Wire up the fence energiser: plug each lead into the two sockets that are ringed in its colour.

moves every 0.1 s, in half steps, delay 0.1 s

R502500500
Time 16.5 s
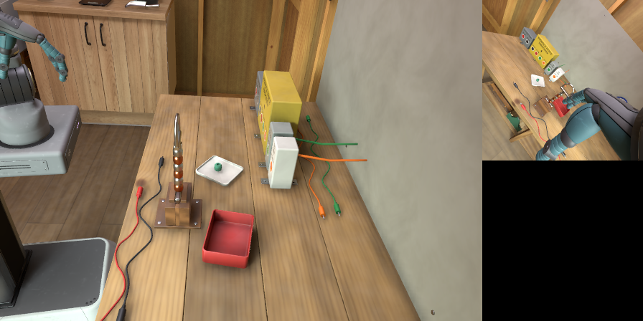C536 R411574406500600499598500519080t513490603i518589604m503590605e358548468

Rm500499500
Ri498500500m500484499
Ri496500500m500463488
Ri496500500m501452468
Ri497500500m502463463
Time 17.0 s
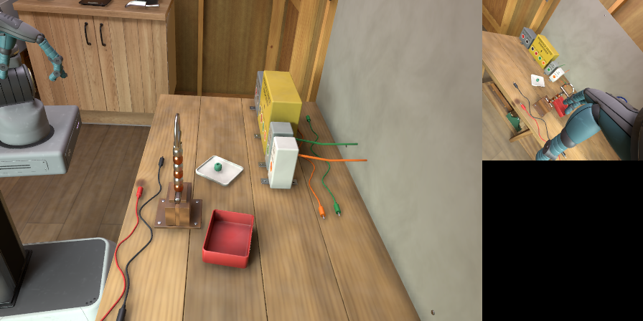C536 R411574406500600499598500519074t513490603i515589604m503564600e358548468

Rm502483472
hold
Rm500498494
Rm500499495
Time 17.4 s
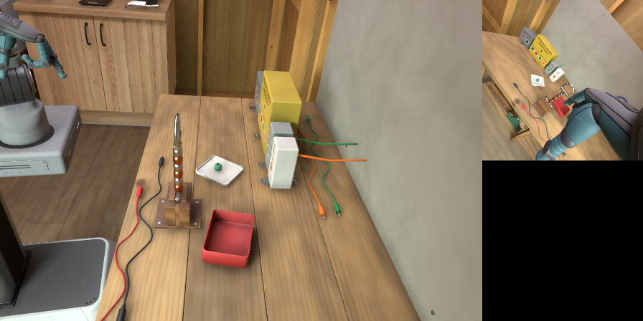C536 R411574406500600499598500519061t513490603i513589604m505537566e358548468

B502503499
B507512495
B514525490
B521537485
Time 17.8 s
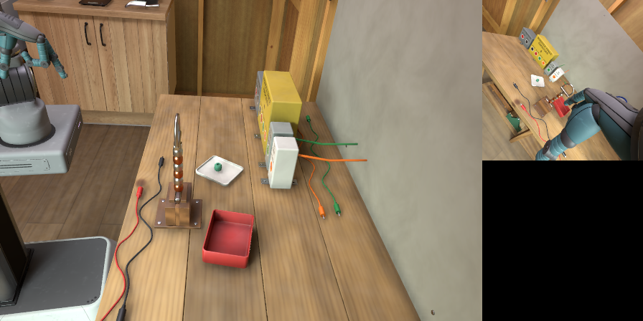C536 R411574408500600500598500518060t513489603i513589604m505536562e359548470

B526546482
B530552479
B532555477
B533556477
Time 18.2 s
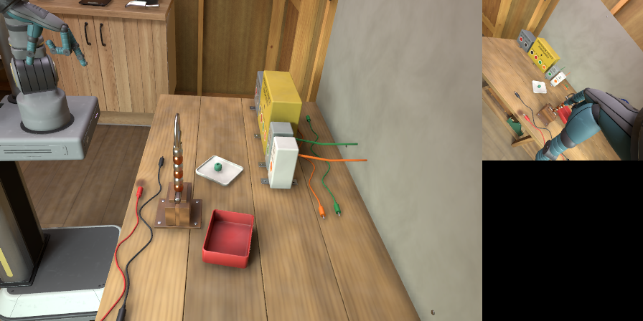C536 R415574426500600500599500513060t513489603i513589604m505536562e365548488

B531554478
B528548480
B523539484
B517529488
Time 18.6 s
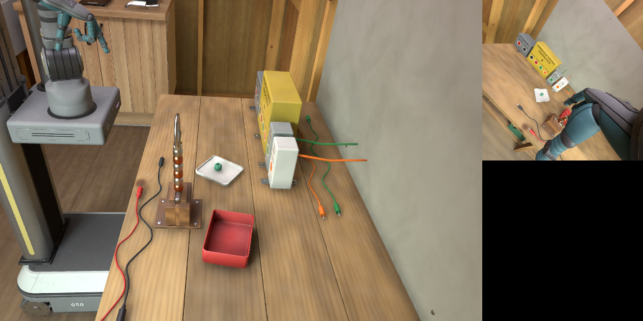C536 R421574445500600499600500507060t513489603i513589604m505536562e375548510

B510517493
hold
hold
hold
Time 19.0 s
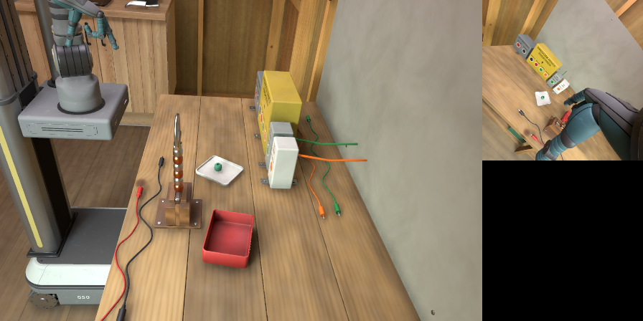C536 R423574450500600499600500505060t513489603i513589604m505536562e379548518

hold
hold
hold
hold
R508516500504500500500t500505501i500496501
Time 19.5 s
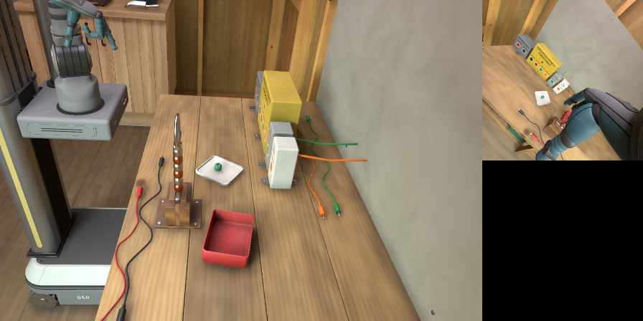C536 R423574450500600499600500506060t513489603i513589604m505536562e379548518

R516538503508500500500t500509500i499491499
R530574505518500501500t500511496i500488495
R542606508524500503500t500513489i500486487
R552630510530500503500t500512487i500489488
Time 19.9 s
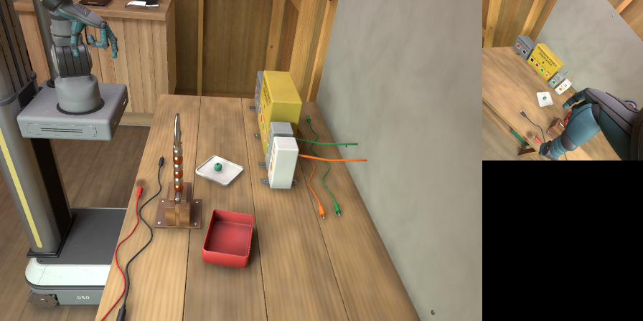C536 R425581450500600505600499505044t513500602i513577602m505536562e379548518

R558644512532500503500t500511490i500490492
R558648512534500503500t501511495i501490497
R558650512534500503500t501510498i501490499
R558650512534500503500t501505499i501495500
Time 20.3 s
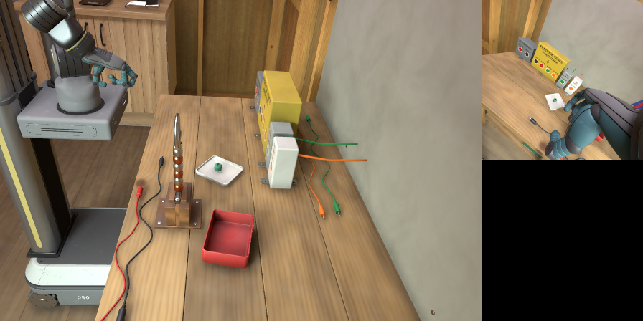C536 R434603452499597523600500506023t514514591i513563592m505536562e383549512

R558652512534502503500i500497500
R557652514534502501500
R557652514534502501500i500499500
R555648514532500501500t500503500
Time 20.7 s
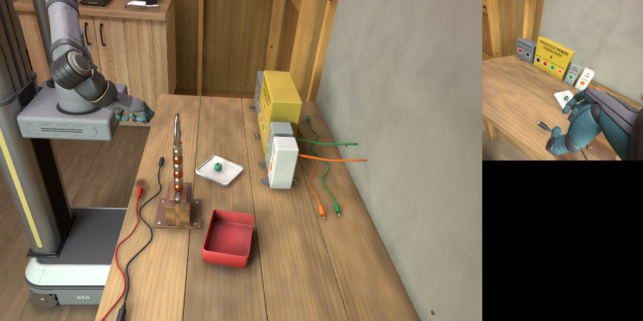C536 R443627455498591541600500505017t514517590i514559592m505536562e391554499

R552640512532500503500t500505499i501494498
R544616510526500503500t500501500i500499500
R534586507518500501500t500503499i501496499
R520550505510502500500t500500501i500503501
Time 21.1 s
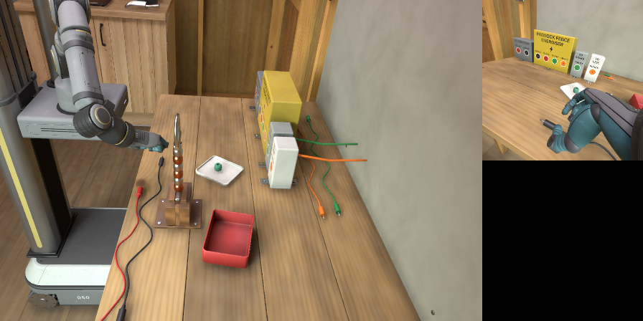C536 R451648457497583556600501505013t514520590i514556591m505536562e399565486

hold
Ri499503501
R500502500500500500500
R500500500
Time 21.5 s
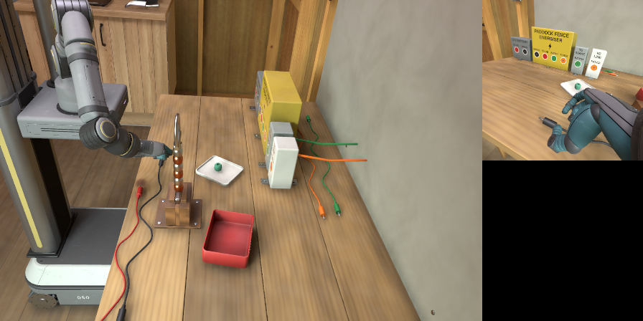C536 R453653457497581559600500505014t514521591i514558592m505536562e402569482

hold
hold
R507512514500502500500
R515526525500506500500
R517544531
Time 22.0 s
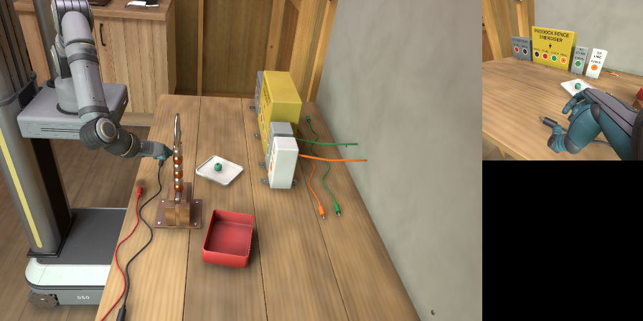C536 R453654458497581559600500505014t514521591i514558592m505536562e402569482

R515554527498506500500t500503500i500497500
R509550518t501505500i501495500
R506536510i501495500
R502520504t500503500i501495500
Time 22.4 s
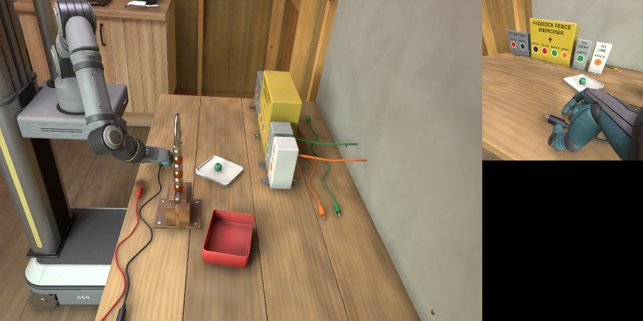C536 R455661462499581558600500502009t515524591i515555592m505536562e403571481

Ri501495500
Rt500501500i501495500
R502502500t499497500i500495500
Rt500498500i500499500
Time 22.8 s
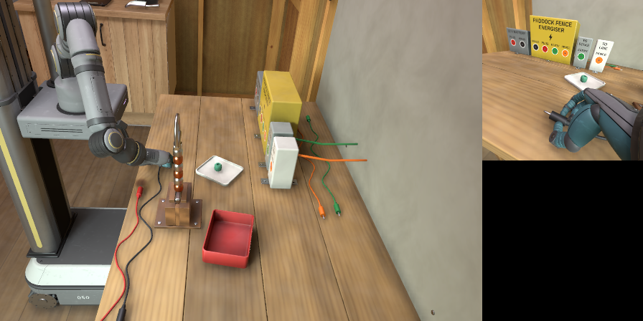C536 R455663462499581558600500501005t515526591i516550592m505536562e404572481

Rt500503498i500497498
R500490502t501509496i501493495m500500498
R502470504500502500500t501512495i502490494m500500497
R507452526498508504500
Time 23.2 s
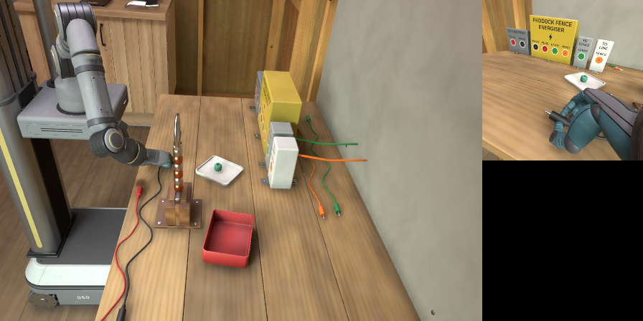C536 R455663462499581558600500501003t515526590i515548591m505536561e404572481

R518442563491520514500t501507497i501493497m500500497
R528446603487532522500t501504499i500496499m500500497
R535456629483540529500t501505499i500495498
R535466641483544531500t501507498i501493497m500500497
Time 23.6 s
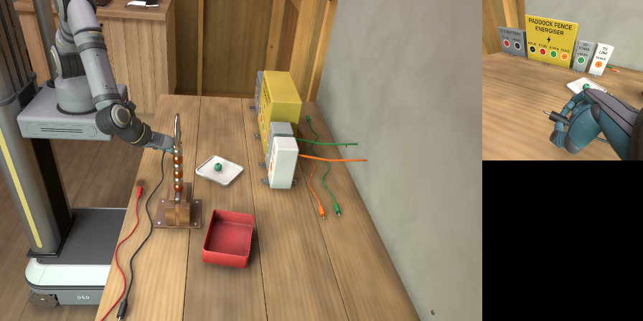C536 R459654472499584555599507490003t515526590i516548592m505536557e402562490

R536472646485546535500t501508496i501492495
R536474646487548534500t501509496i501491495m500500498
R538478646489548530500t501510495i502490494m500501498
R537480638489546524500t501511495
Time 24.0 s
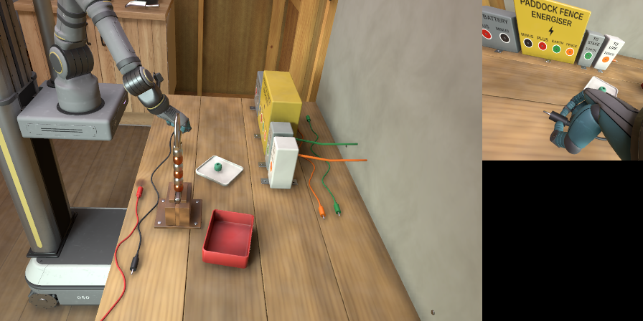C536 R465650495496587548590524465002t514527590i515547591m505536554e396552510

R537486628487542516500t501512495i502489494
R535488619488538510500t502512495m500501499
R536492615488536504500
R534494613488536502500
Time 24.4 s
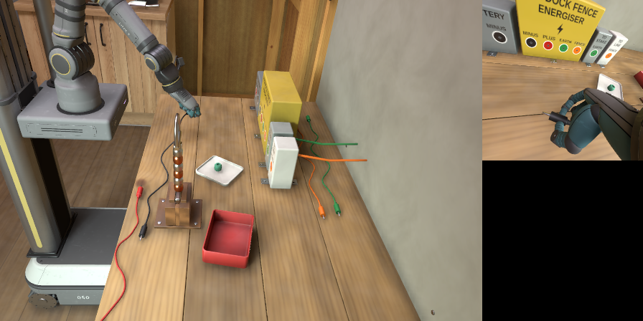C536 R470648515497590543577529444003t514527590i518547592m505538553e391549520

R536498617486536499500
R539498626484540497500
R543496634482542495500e544516564
R545496642480546491500e551524576
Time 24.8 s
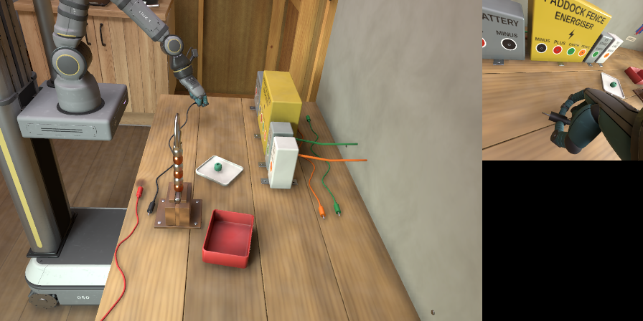C536 R476648534504593536565525428003t514527590i518547592m505538552e394550526

R549496642482548489500e559536588
R559500634483552485500
R576502607485556479500
R594508556489558472500
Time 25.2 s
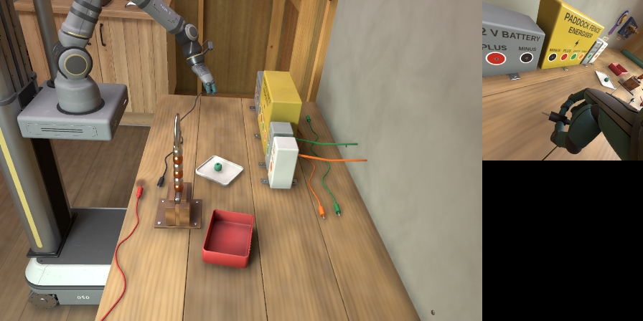C536 R485648555517596524544514411003t514527590i518547592m505538552e403554538

R610510504491556464500
R620512461494552458500
R614514446494544460500
R598516452495532470500
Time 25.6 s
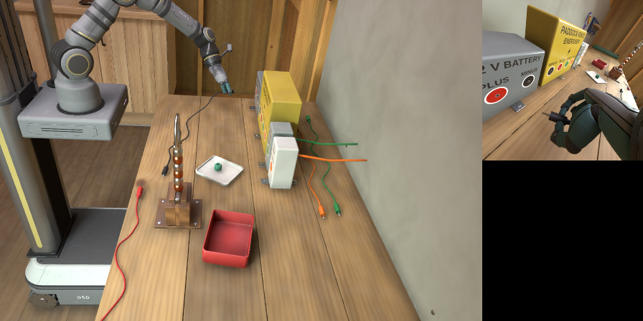C536 R503649557539592510516503401003t514527590i518547592m505538552e414566551

R571516467497520480500t504512495i500488493
R543512480
hold
Rt503509496i501492495
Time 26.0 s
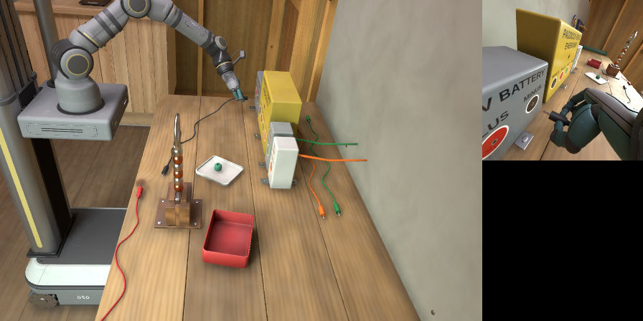C536 R515652551550587502505500400003t515527590i516547592m505538552e422575554

Rt502506498i501495498
Rt501505498
hold
hold
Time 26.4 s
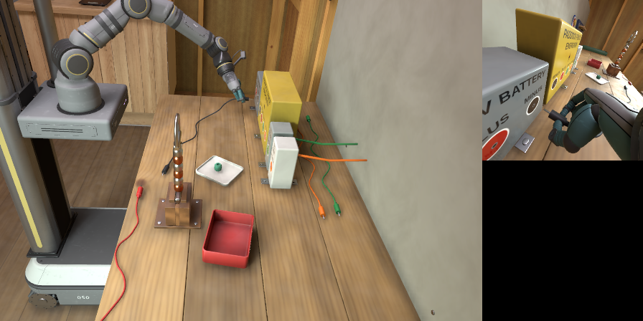C536 R515652551550586502505500400004t517526591i516548592m505538552e422576554

hold
hold
R500498498
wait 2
R506498498500498504500
R512496498500496508500
R520496499500494510500
R522496499500492510500
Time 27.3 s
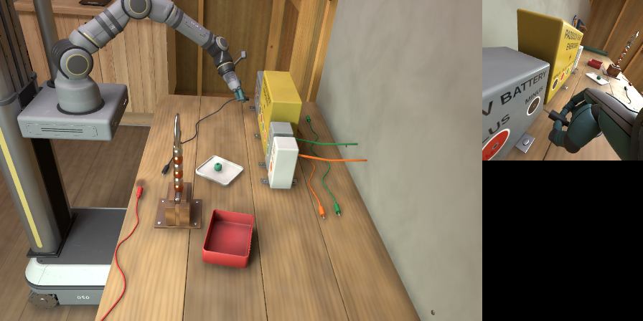C536 R516652551549587503506500400004t517526591i516548592m505538552e423576554

R522496501500492508500
R518498499t499505498i501494496
R516498499
R516500499
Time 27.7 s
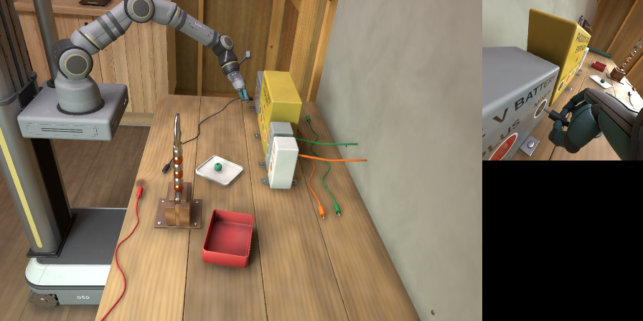C536 R519651551544590504510500400004t517526591i516548592m505538552e425578552

hold
hold
hold
R502498500
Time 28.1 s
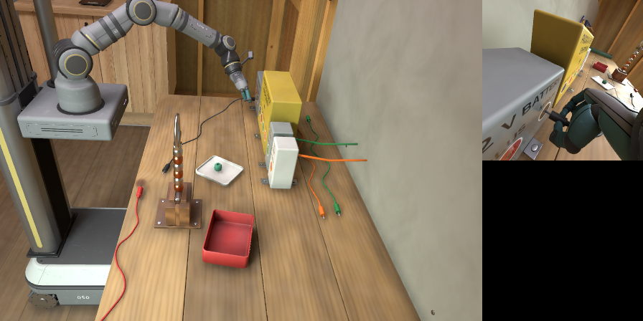C536 R521651551544590504510500400004t515526591i516547592m505538552e427580552

hold
Rt501507497i501493496
Rt501508497i501492496
Rt501511495i502490494
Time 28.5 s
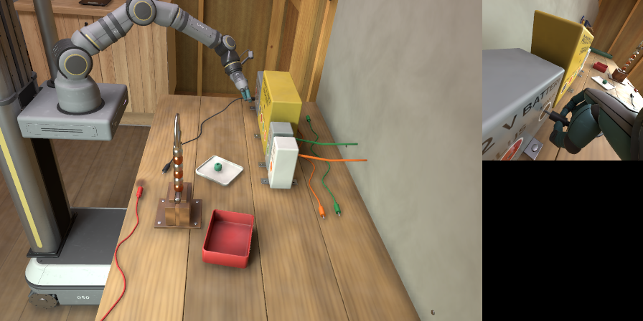C536 R521651551544590504510500400004t515526591i516547591m505538552e427580552

R506500500t502517492i503485491m500500501
R512500502t502520489i504483488
R516500503i504482487
R518500505t503519489i504481486
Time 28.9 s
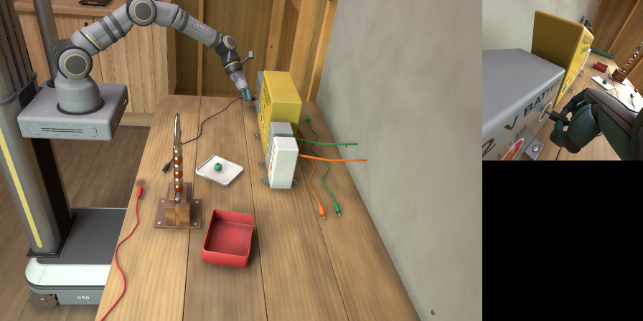C536 R521651551544590504510500400002t515528590i516548592m505538553e427580552

R520500505m500500499
R520500505
R524500505
R524500503
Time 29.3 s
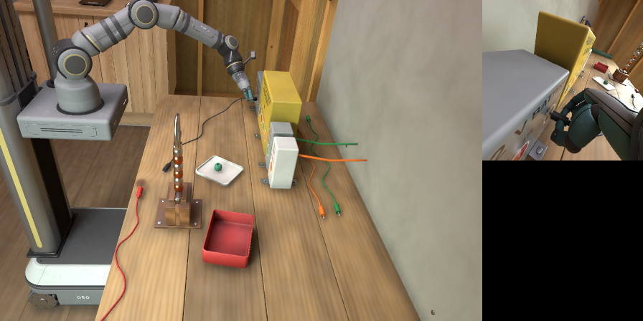C536 R523651551544590504509500400002t514528590i515548592m505538553e429583552

R520498503
hold
hold
hold
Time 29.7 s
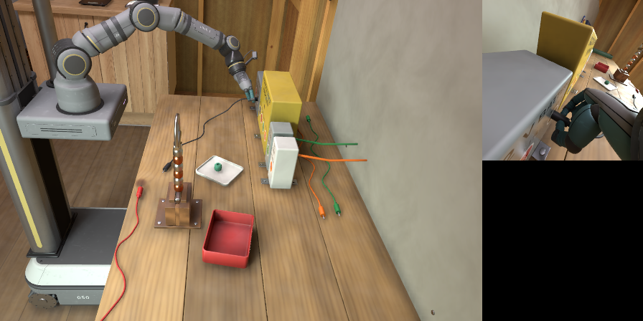C536 R524651551544590504509500400002t513528589i515548592m505538552e430584552

hold
R508498500t504517490i504482487
R502498498t504515492i504484489
R496498498t503514493i503485490
R490500496t502510496i502489494
